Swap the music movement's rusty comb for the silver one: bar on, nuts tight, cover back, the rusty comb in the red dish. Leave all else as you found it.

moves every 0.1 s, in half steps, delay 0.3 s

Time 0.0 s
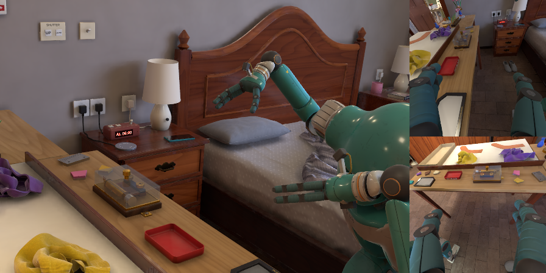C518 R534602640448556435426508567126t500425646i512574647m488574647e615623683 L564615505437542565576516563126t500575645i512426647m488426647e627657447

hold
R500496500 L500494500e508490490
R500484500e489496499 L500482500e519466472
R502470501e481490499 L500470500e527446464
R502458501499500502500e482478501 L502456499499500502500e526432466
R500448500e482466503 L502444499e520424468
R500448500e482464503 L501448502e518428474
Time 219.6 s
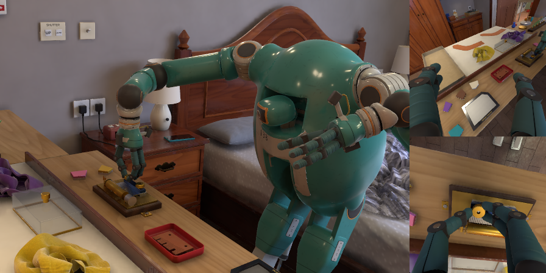C518 R456644586500600500571500429015t500483645i512515646m488515646e465585660 L551584483410542492499517599126t500575645i512426647m488426647e659607500

R500500500500514500500t500497500i500504500m500504500
Rt500495500i500506500m500506500
Rt500495500
Rt500497500m500504500
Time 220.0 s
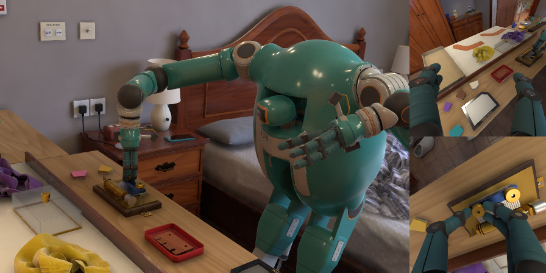C518 R456644586500600500523500403020t500480646i512518647m488517647e466587660 L551584483410542492499517599126t500575645i512426647m488426647e659607500

R500500500500484500500
R500498500501440502500
R498496501501400502500
R498496501500386500500
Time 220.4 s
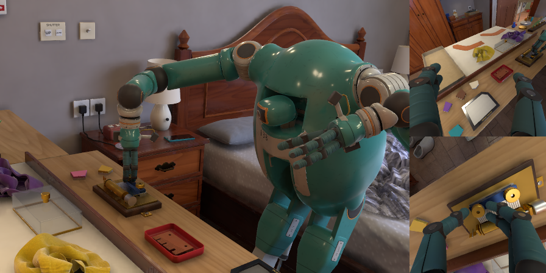C518 R456644586500600500525500403030t500476646i512523647m488522647e466587661 L551584483410542492499517599126t500575645i512426647m488426647e659607500

R498496499500384500500
R499496498501382502500
R501498498501380502500
R501498498500382500500
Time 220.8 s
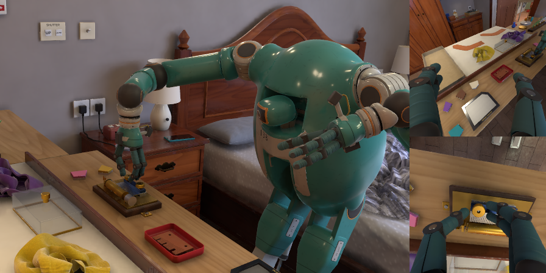C518 R456643586500600500583500444030t500476646i512523647m488523647e465585661 L551584483410542492499517599126t500575645i512426647m488426647e659607500

R500500500500382500500
R500500500499382502500
R499500498499382502500
R501500498501382502500
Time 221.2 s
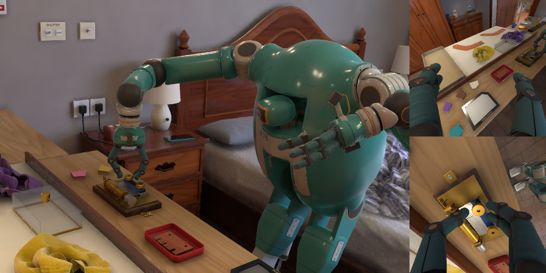C518 R456643586500600500595499530030t500476646i512523647m488523647e465582660 L551584483410542492499517599126t500575645i512426647m488426647e659607500

R502500499501382502500
R502500499500382500500
R502500499500382500500
R500500500501382502500
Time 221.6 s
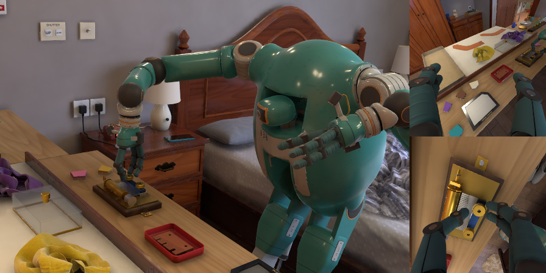C518 R456643585500600500536500593030t500476646i512523647m488523647e464580660 L551584483410542492499517599126t500575645i512426647m488426647e659607500

R501500502501382502500
R502500501500382500500
R501500502500382500500e498484501
R500498500498382501500
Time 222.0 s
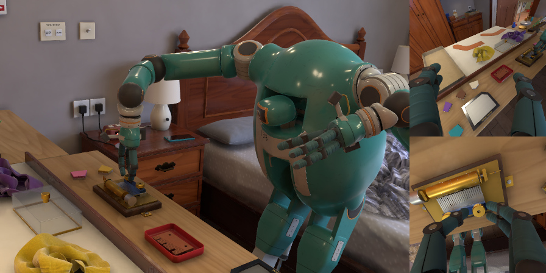C518 R456643585500600500449500586030t500476646i512523647m488523647e464578660 L551584483410542492499517599126t500575645i512426647m488426647e659607500

R501500502498384501500
R501502502501382502500
R500502500501382502500
R500502500501382502500
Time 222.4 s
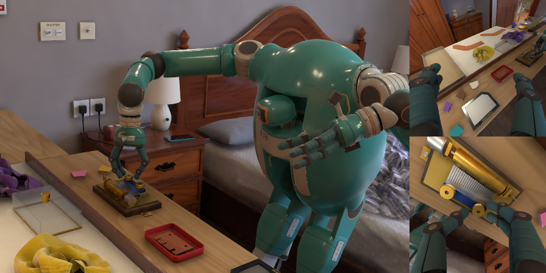C518 R457643586500600500401500515030t500476646i512523647m488523647e463575660 L551584483410542492499517599126t500575645i512426647m488426647e659607501

R498502501501382502500t500506500i500494500m500495500
R498504501500382500500
R499504502500398500500t500506500m500495500
R500502500500442500500t500506500i500494500m500495500
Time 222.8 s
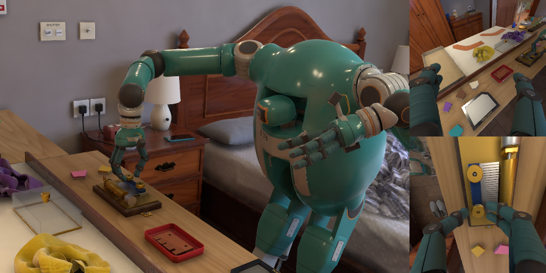C518 R457643586500600500427500432030t500476646i512523647m488523647e463574660 L551584483410542492499517599126t500575645i512426647m488426647e659607501

Rt500500499i500494500m500495500
Ri500494500m500495500
Rt500504499i500498499m500499500
R500500500500514500500t500511497i500496498m500497498
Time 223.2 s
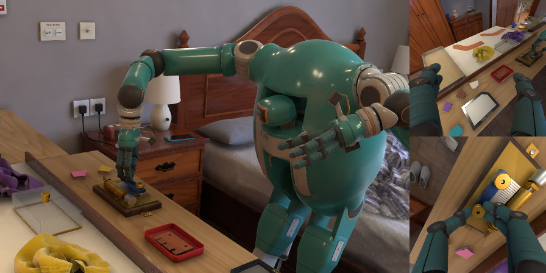C518 R457644586500600500477500403019t500481646i512517647m488517647e463574660 L551584483410542492499517599126t500575645i512426647m488426647e659607501

R501500502500558500500t500516495i500493496m500494497
R500500500500598500500t500516494i500490496m500491496
R499500498500614500500
R499500498499618498500t500510496i500493497m500493497
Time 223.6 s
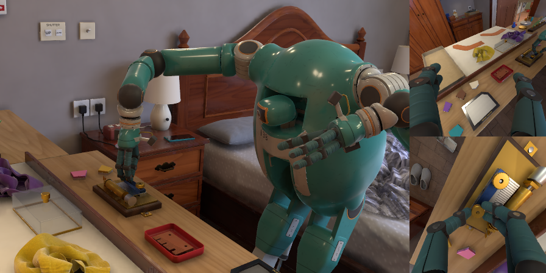C518 R457644586500600500468500405017t500482646i512515647m488516647e463574660 L551584483410542492499517599126t500575645i512426647m488426647e659607501

R499500498499618498500t500512495i500492497m500492497
R499500498500616500500t500513495i500491497m500491497e499500498
R499500498500618500500t500512495i500492497m500492497
R499500498499618498500t500513495i500491497m500491497
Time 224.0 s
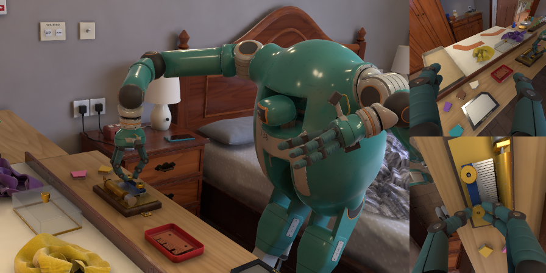C518 R457644586500600500407500463016t500482646i512515647m488516646e463576660 L551584483410542492499517599126t500575645i512426647m488426647e659607501

R499500498499616498500t500514495
R499500498499616498500m500490497
R498500501499618498500
R498500501502618499500i500490496
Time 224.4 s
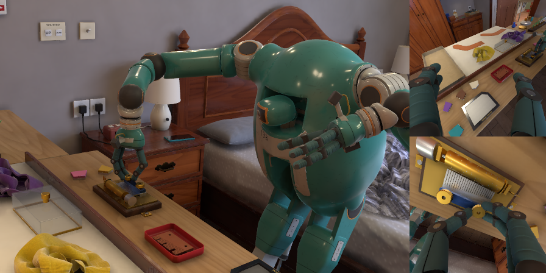C518 R457644586500600500413500549015t500483646i512515647m488516646e463577660 L551584483410542492499517599126t500575645i512426647m488426647e659607500

R498500501502616499500t500512496i500491497m500491497
R498500501499616498500t500513494i500490496m500490496
R500500500499618498500t500511496i500492497m500492497
R500500500500604500500t500510496i500493497
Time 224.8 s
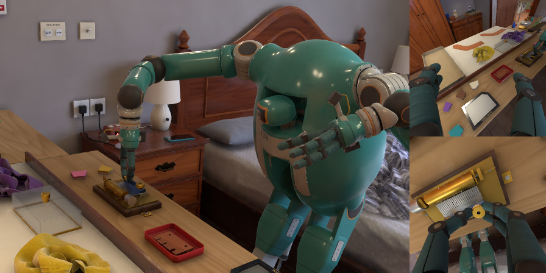C518 R456644585500600500482500598015t500483646i512515647m488516646e464579660 L551584483410542492499517599126t500575645i512426647m488426647e659607500

R500500500500558500500m500493498
hold
hold
hold
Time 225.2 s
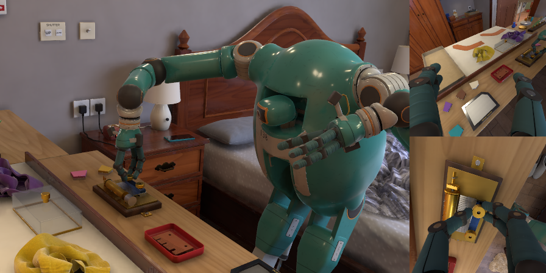C518 R456644586500600500557500582016t500483646i512515647m488516646e464581660 L551584483410542492499517599126t500575645i512426647m488426647e659607501

R500500500500544500500
R500500500500588500500t500514494i500489496m500489496
R500500500499604498500t500518492i500485494m500485494
R500500500499598498500t500519492
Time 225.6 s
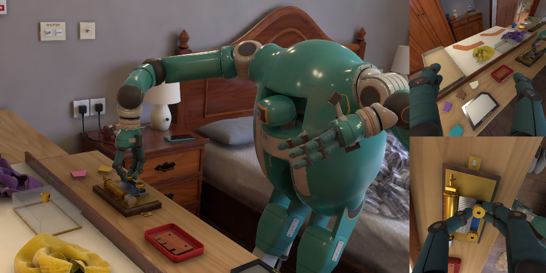C518 R456644586500600500563500578016t500483646i512515646m488517647e464581660 L551584483410542492499517599126t500575645i512426647m488426647e659607501

R500500500500562500500t500520491i500484494m500484494
Rt500519492i500485495m500485494
Rt500520491i500485494m500484494
Rt500522490i500483493m500482493
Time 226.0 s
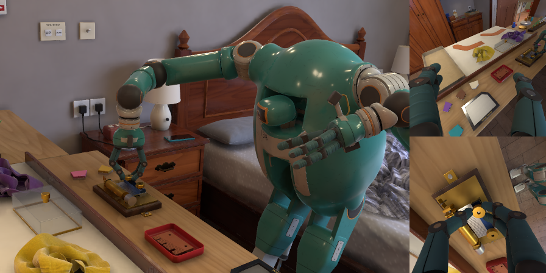C518 R456644586500600500598500517015t500484645i512515646m488516646e465583660 L551584483410542492499517599126t500575645i512426647m488426647e659607501

R499498498500508500500t500526487i500480491m500479491
R500498500500546500500
R500500500499584498500t500525487e501502502
R500500500499602498500
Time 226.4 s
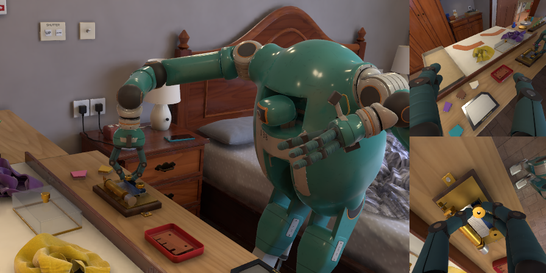C518 R456644586500600500599500513014t500484645i512515646m488516646e465583660 L551584483410542492499517599126t500575645i512426647m488426647e659607501

R500498500500598500500
R499498498500562500500
hold
hold
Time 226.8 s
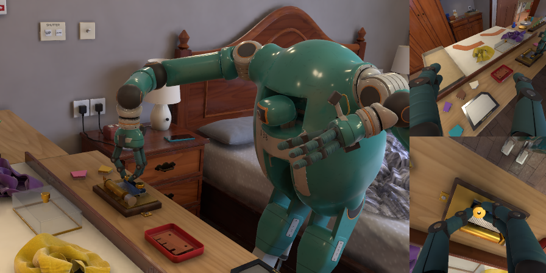C518 R456644586500600500588500453014t500484645i512514646m488516646e465584660 L551584483410542492499517599126t500575645i512426647m488426647e659607500

hold
R499498498500550500500
R499498498500592500500
R499498498500568500500
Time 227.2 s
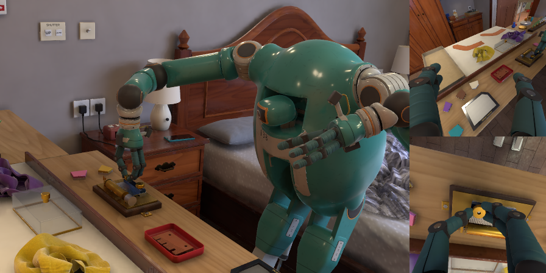C518 R456644586500600500579500439013t500484645i512514646m488516646e465585661 L551583483410542492499517599126t500575645i512426647m488426647e659607500

R495498495i500486494m500477490
Ri500489495m500475489
R491498496498502501500
hold
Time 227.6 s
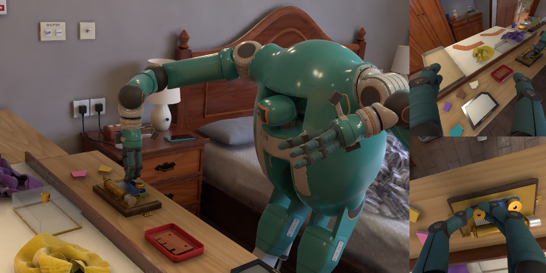C518 R457644587501600501546500411011t500484645i512508645m488518647e466587661 L551583483410542492499517599126t500575645i512426647m488426647e659607500

Rt500519491i500492496m500481492
Rt500507498i500497499m500493498
Rt500499500i500501500m500501500
Rt500498500i500502500m500502500
Rt500497500i500503500m500503500
Rt500496500i500504500m500504500
R493500498t500492500i500512500m500506500
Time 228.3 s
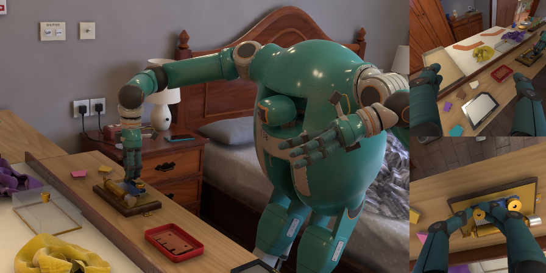C518 R457644587501600500545500411014t500483646i512510645m488519647e466587661 L551583483410542492499517599126t500575645i512426647m488426647e659607500

Rt500492500i500513500m500503500
R498500501t500496500i500513500m500502500
Ri500506501
R500498500i500500501
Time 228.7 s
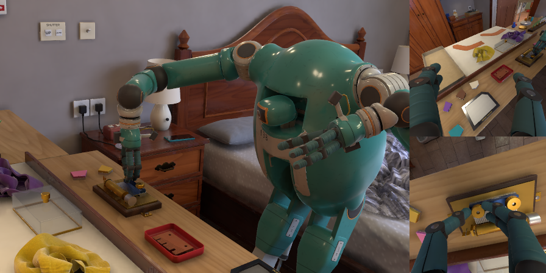C518 R456644586501600500545499410024t500478646i512516646m488523647e466587660 L551584483410542492499517599126t500575645i512426647m488426647e659607500

R500486500
R500470500499494502500t500498500i500501500m500502500
R495450495498466507500i500501500
R486440487495436512500m500502500
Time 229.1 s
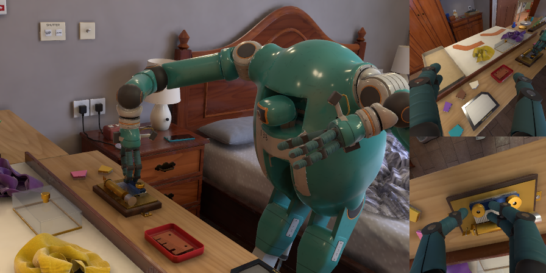C518 R456644586501600500545500411035t500474646i512527647m488525647e466587660 L551584483410542492499517599126t500575645i512426647m488426647e659607500

R477450475493416514500
R468466467496406518500
R460480461499402521500
R456490454500402523500
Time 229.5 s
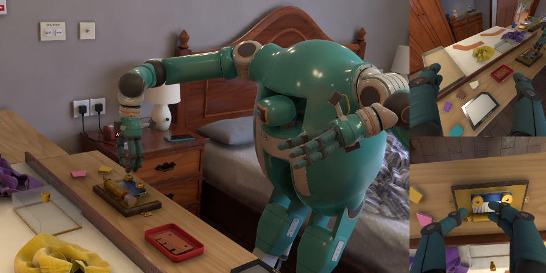C518 R455636585497600498560500420037t500472646i512527647m488526647e464582661 L551584483410542492499517599126t500575645i512426647m488426647e659607500

R454496452503404526500
R453496450503404528500
R451498451506404529500
R451500451509406533500
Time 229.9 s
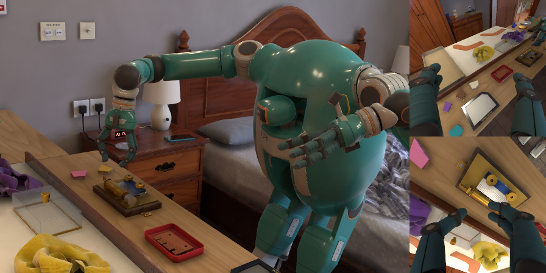C518 R446629576487599489599512488038t500472646i512527647m488527647e463578656 L551584483410542492499517599126t500575645i512426647m488426647e659607500

R453500450511408534500
R451500451516408535500
R451500451517408539500
R451502451519410540500
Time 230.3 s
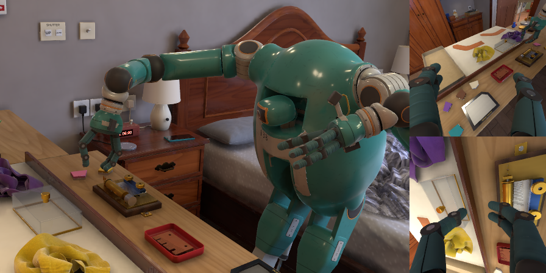C518 R435629564477595480577530556038t500472646i512527647m488527647e463576649 L551584483410542492499517599126t500575645i512426647m488426647e659607500

R451504451522412542500
R453504450522412544500
R459508455524418543500
R463512462524428541500
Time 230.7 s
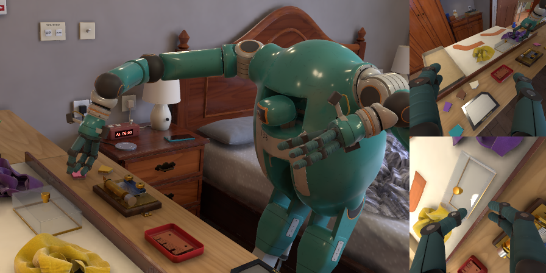C518 R424629553467591473514533593038t500472646i512527647m488527647e463575641 L551584483410542492499517599126t500575645i512426647m488426647e659607500

R475516476519446530500
R489516489512466520500
R495510495505484511500
hold
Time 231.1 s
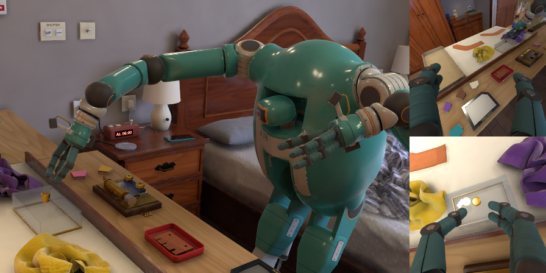C518 R415631543459584466449510585038t500472646i512527647m488527647e465574633 L551584483410542492499517599126t500575645i512426647m488426647e659607500

hold
hold
hold
R498508499t500502500i500499500m500499500
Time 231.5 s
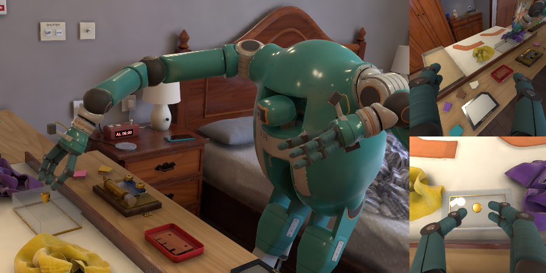C518 R413633541457582463435500576038t500472646i512527647m488527647e465575632 L551584483410542492499517599126t500575645i512426647m488426647e659607500

R495518495
R494528491
R494534491
R496532495
R499522498
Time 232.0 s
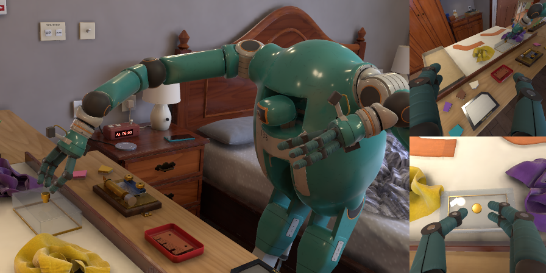C518 R412635540457582463435500576036t500473646i512526647m488526647e465576631 L551584483410542492499517599126t500575645i512426647m488426647e659607500

R500510500
hold
hold
Rt500505500i500495500m500496500
